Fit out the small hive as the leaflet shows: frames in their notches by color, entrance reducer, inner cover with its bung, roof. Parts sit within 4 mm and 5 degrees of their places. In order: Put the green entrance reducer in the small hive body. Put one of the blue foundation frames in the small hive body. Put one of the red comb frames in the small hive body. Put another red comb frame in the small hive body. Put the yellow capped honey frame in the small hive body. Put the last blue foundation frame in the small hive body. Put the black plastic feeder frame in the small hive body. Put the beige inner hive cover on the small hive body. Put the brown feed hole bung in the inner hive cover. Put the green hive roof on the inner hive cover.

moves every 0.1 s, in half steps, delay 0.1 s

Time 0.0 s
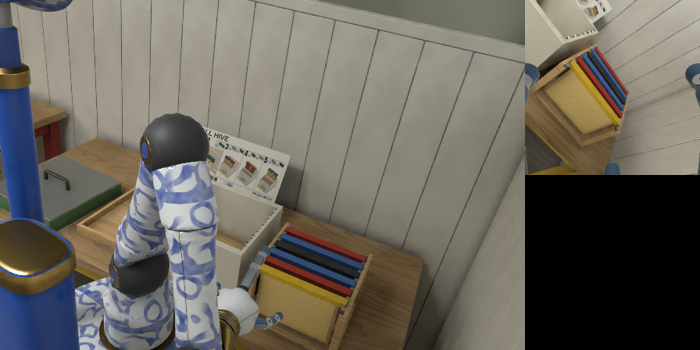C529 R513664427532522592589460478142t500418647i571541647m429541647e475577399

hold
R500494500
R500480500e499482503
R500464500e500464500
R500458500e501456497
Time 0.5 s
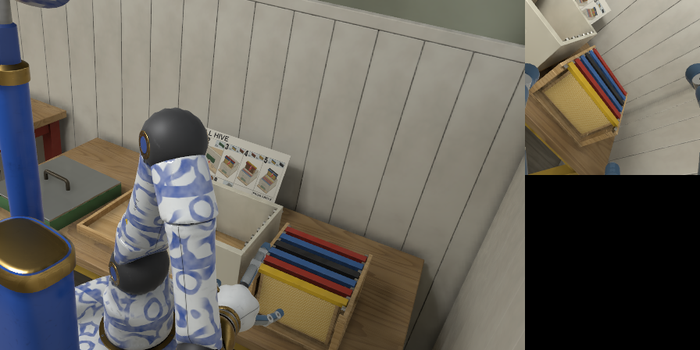C529 R513659427532522592589460478142t500418647i571541647m429541647e474573400

R500460500e501458497
R500470500e504466494
R500486500e505484496
hold
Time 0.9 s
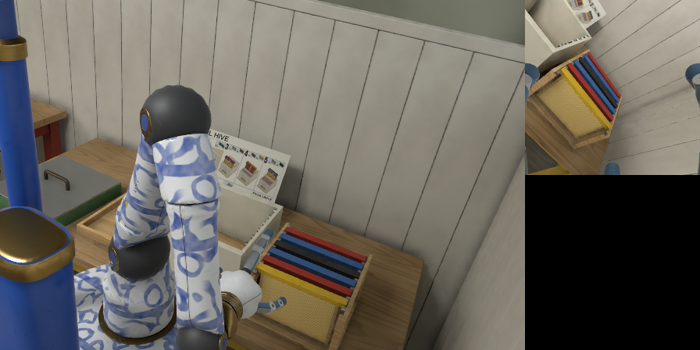C529 R513653427532522592589460478142t500418647i571541647m429541647e475567399

hold
hold
hold
hold
R500500500500498500500
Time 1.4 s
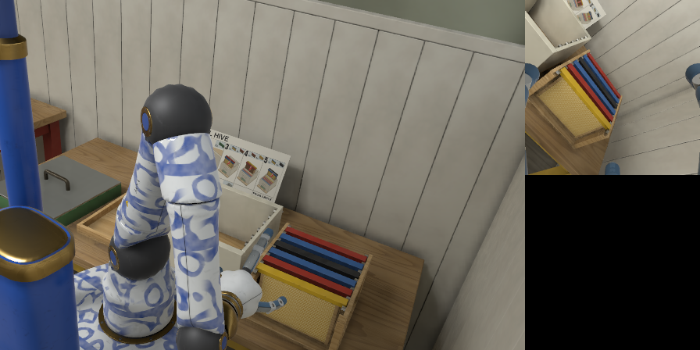C529 R513653427532522592589460478142t500418647i571541647m429541647e475567399

R503504501499494503500
R506508504496490506500
R509512505493484509500
R511516506491476510500
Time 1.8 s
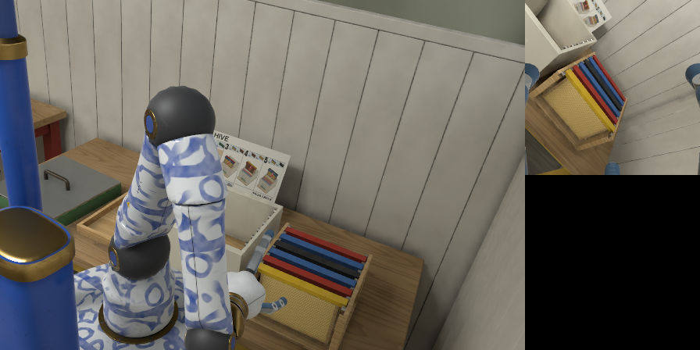C529 R514655428524525594592463487142t500418647i571541647m429541647e477567399

R516520509487472511500e537508507
R524522512484468513500e542510513
R528526517482464514500e547512516
R534530521477462513500e551514521
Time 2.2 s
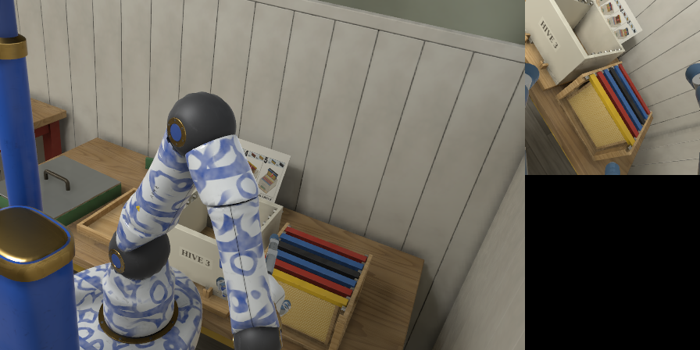C529 R517660430501535594595471510142t500418647i571541647m429541647e484569400

R543532528473458513500e556516532
R550532540470456510500e557518542
R557532552466456507500e556518553
R563532565462458502500e553520563
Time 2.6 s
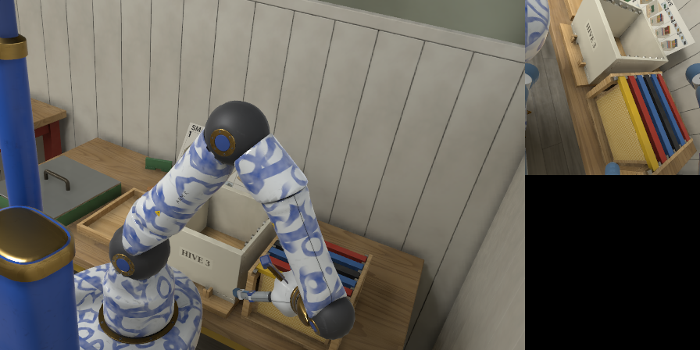C529 R527668438464555575586488550142t500418647i571541647m429541647e500574410

R566532586461458498500e549524575
R566530607462458491500e543526586
R561526626464460484500e532526597
R552522647466462479500e521526606
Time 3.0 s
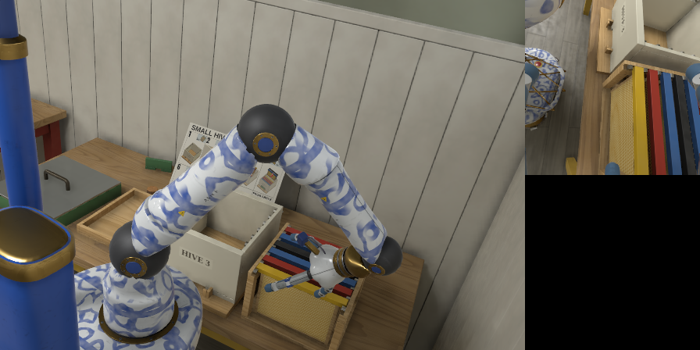C529 R541675459447575541564503576142t500418647i571541647m429541647e510580429

R538518666470464473500e508528611
R521514681475466469500e491528613
R499508696480468467500e477530615
R477502703488472464500e465528611
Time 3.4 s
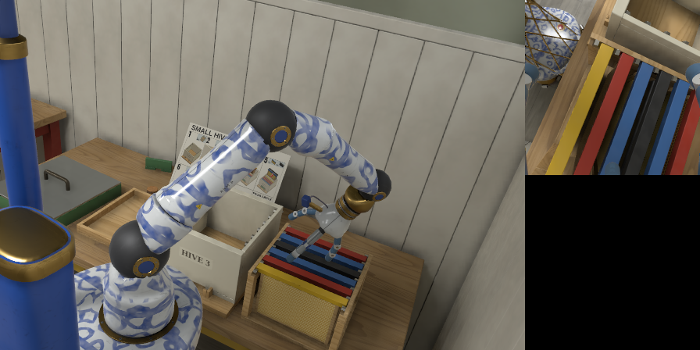C529 R546679497458590511543509590142t500418647i571541647m429541647e510587454

R453496702494474464500
R430492698501476465500
R410488691505478470500
R396486673509480473500
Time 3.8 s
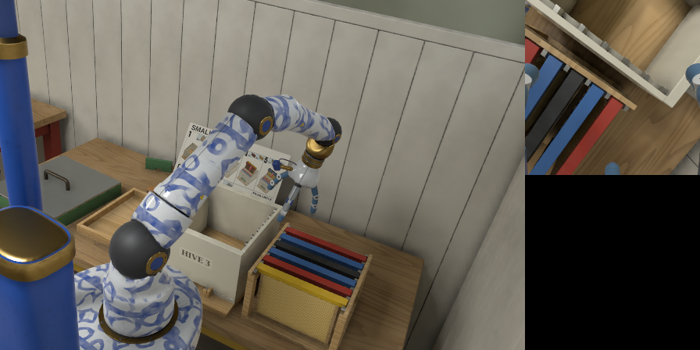C529 R533678540480598502526503596142t500418647i571541647m429541647e498595476

R385484655514482475500
R379482639515484479500
R381480618514488481500
R391482595516490485500
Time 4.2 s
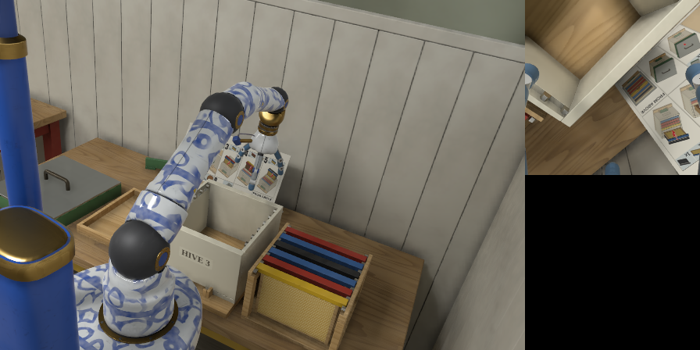C529 R510675568494599508515493599142t500418647i571541647m429541647e486599487

R403484575515490490500
R421486555512492493500
R437490542509494496500
R460494524506496498500
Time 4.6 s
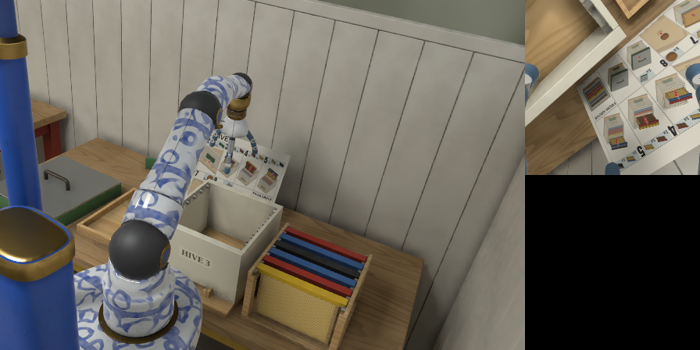C529 R489671584501598518507482598142t500418647i571541647m429541647e472603494

R483496511
hold
hold
hold
R499500498
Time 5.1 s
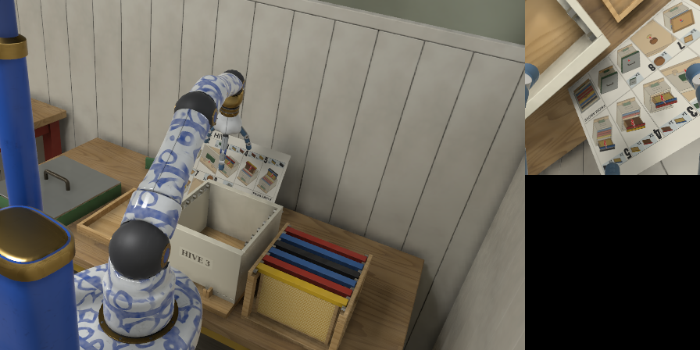C529 R487671586501598519506481598142t500418647i571541647m429541647e471604495

B501504500
B503511500
B506519500
B508527500
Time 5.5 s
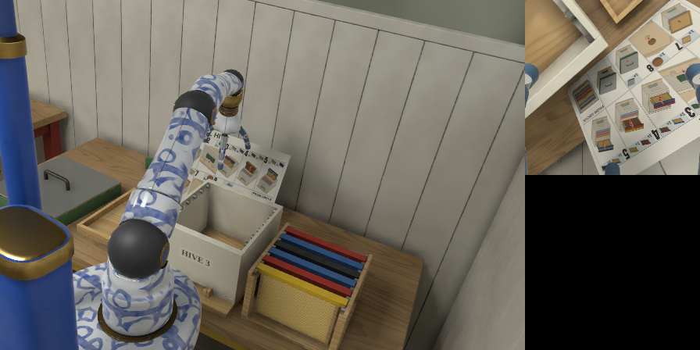C529 R485671588501598519506481598142t500418647i571541647m429541647e468603498

B510534500
B512541500
B513547500
B515552500
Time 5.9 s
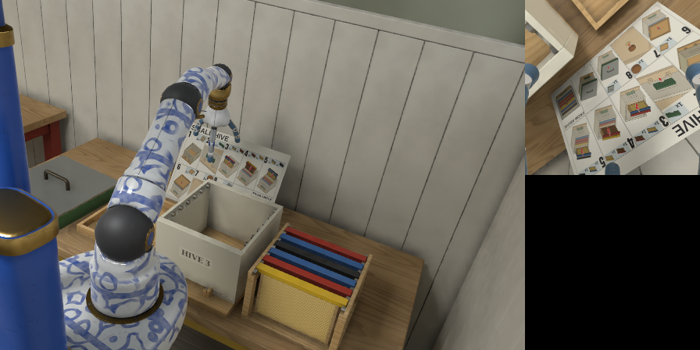C529 R474671601501598519506481598142t500418647i571541647m429541647e456603512

B516556500
B517559500
B518560500
B518561500
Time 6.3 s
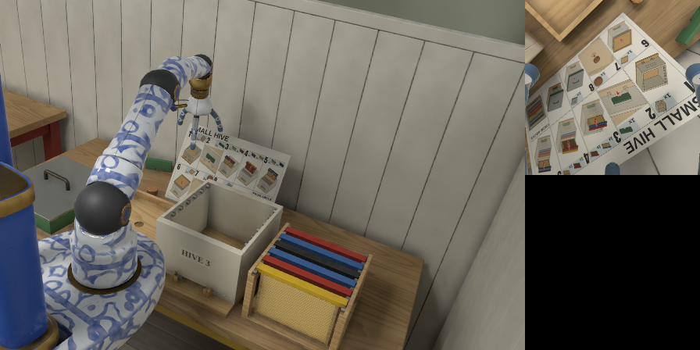C529 R456671620501598519506481598142t500418647i571541647m429541647e438603531

B518561500
B518561500
B517559500
B515555500
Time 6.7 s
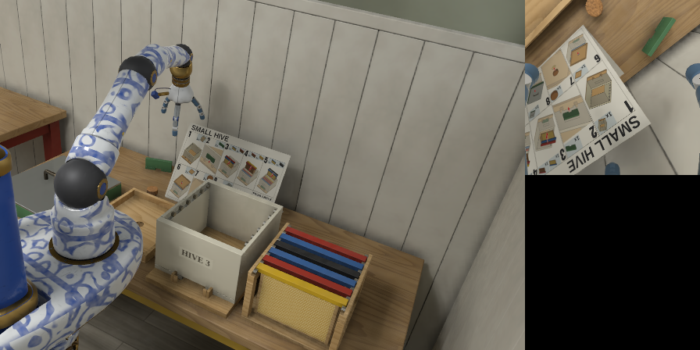C529 R437671641501598519506481598142t500418647i571541647m429541647e420603552

B514550500
B513544500
B511539500
B509532500
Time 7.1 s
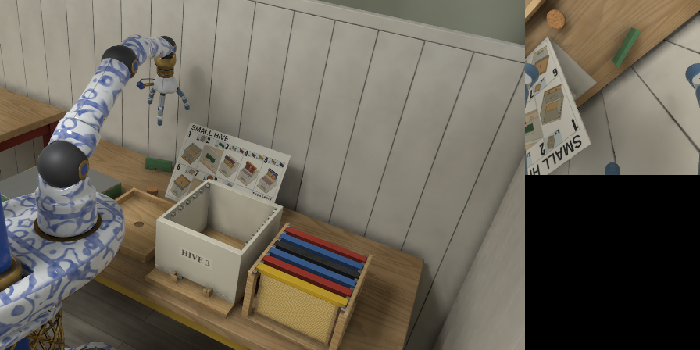C529 R423671657501598519506481598142t500418647i571541647m429541647e406603567

B507524500
B505517500
B503508500
hold
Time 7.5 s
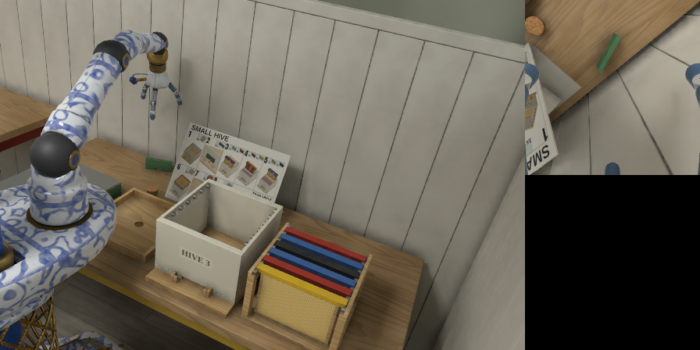C529 R416671665501598519506481598142t500418647i571541647m429541647e400603573

hold
hold
R498502501
R500518500
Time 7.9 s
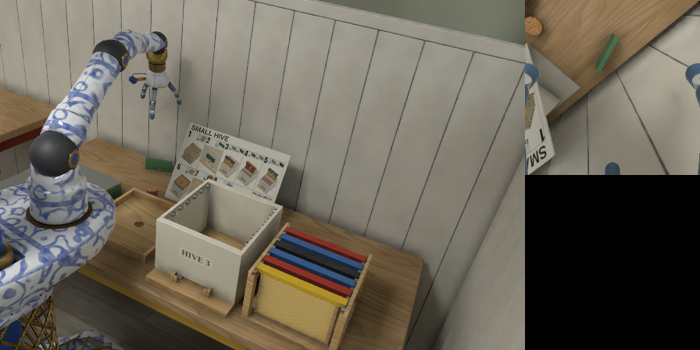C529 R416671665501598519506481598142t500418647i571541647m429541647e400603573

R500538500
R500568500
R500592500
R500604500
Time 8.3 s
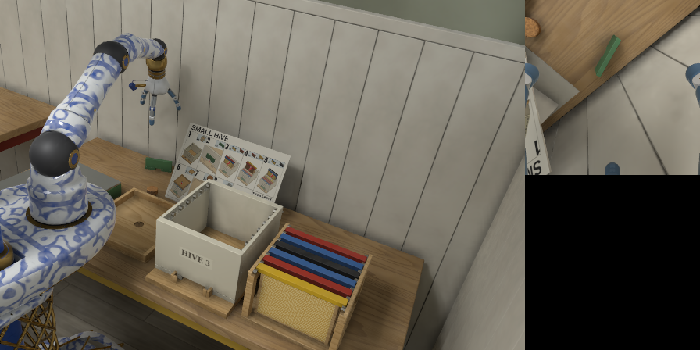C529 R416683664501598519506481598142t500418647i571541647m429541647e401607575

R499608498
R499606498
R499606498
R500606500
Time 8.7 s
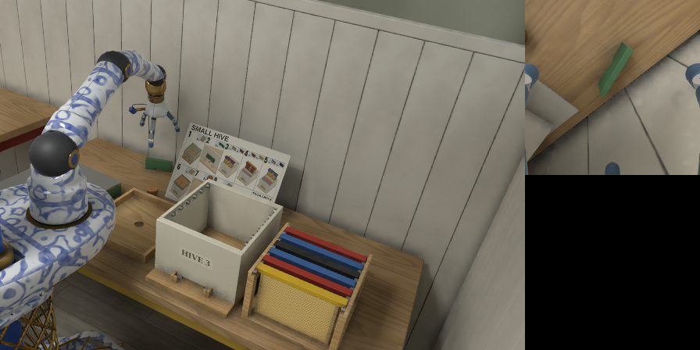C529 R416706664501598518506482598142t500418647i571541647m429541647e402616579

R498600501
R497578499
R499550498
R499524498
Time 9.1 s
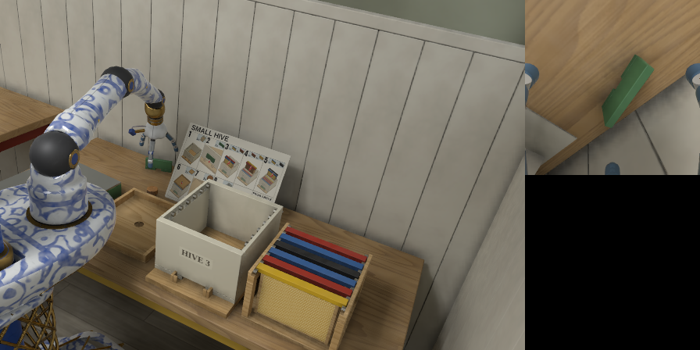C529 R416726664501598518506482598142t500418647i571541647m429541647e402627582

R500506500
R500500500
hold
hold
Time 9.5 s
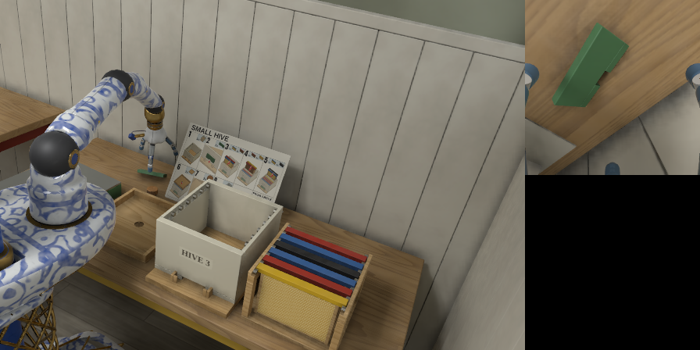C529 R416727664501598519506481598142t500418647i571541647m429541647e402627582

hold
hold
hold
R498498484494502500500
